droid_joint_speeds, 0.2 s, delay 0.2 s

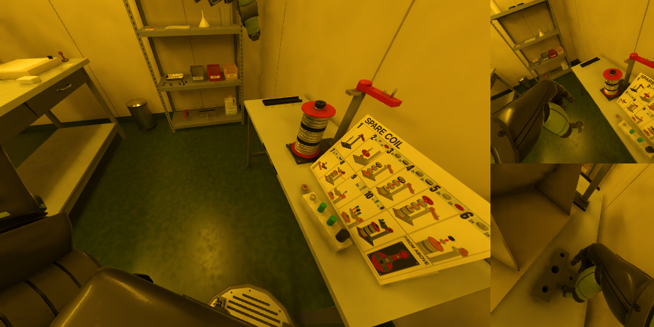R joints 83 67 -107 57 137 -47 -60, 525 -502 37, -3 6 -100, 87 49 0, 31, tips 15 15 124, 15 78 126, 6 43 74, -10 40 66, -21 39 60. L joints 147 36 -80 103 102 -104 101, 360 100 549, 22 -30 -93, -90 -42 -8, 29, tips 15 -16 125, 15 -77 125, 6 -43 74, -10 -41 66, -21 -39 60. Torso joints 338. Base. Head 17 45. Camera 98 22 568, 67 21 -71, 30 -95 0

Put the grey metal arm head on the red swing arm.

[-0.03, 0.05, -0.01, 0.15, -0.04, 0.11, 0.05, 0.68, 0.000, 0.000, 0.000, 0.000, 0.000, 0.000, 0.000, 0.000, 0.000, 0.000, 0.000, 0.000, 0.000, 0.000, 0.000, 0.00, 0.00, 0.00, 0.00, 0.00, 0.00, 0.00, 0.70, 0.000, 0.000, 0.000, 0.000, 0.000, 0.000, 0.000, 0.000, 0.000, 0.000, 0.000, 0.000, 0.000, 0.000, 0.000, 0.000, 0.000, 0.000, 0.00, 0.00, 0.00]
